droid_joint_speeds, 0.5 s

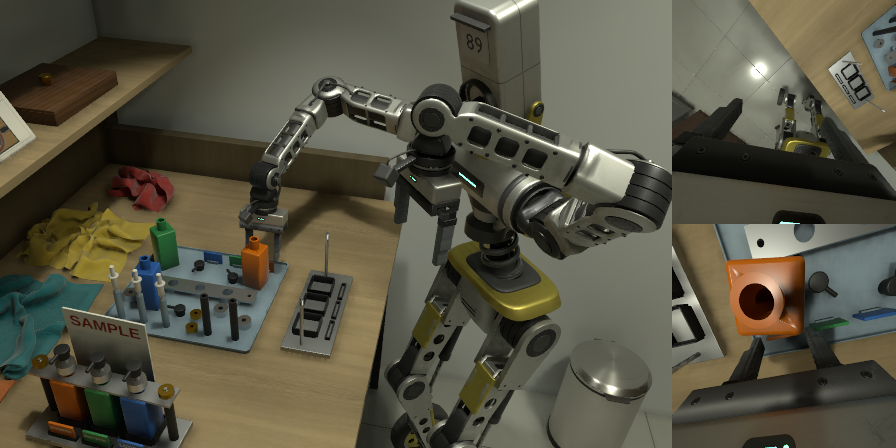R joints 98 59 -122 96 -85 57 -21, 461 -308 60, 9 12 -99, 81 -58 0, 59. L joints 154 44 -123 95 -46 103 -137, 370 235 443, 0 0 -100, 0 -100 0, 110. Torso joints 440. Base. Camera 820 892 977, -35 -76 -55, -92 40 4

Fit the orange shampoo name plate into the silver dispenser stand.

[-0.15, -0.05, -0.01, -0.09, -0.05, -0.15, -0.01, 0.47, 0.00, 0.00, 0.00, 0.00, 0.00, 0.00, 0.00, 0.00, 0.000, 0.000, 0.000, 0.000]
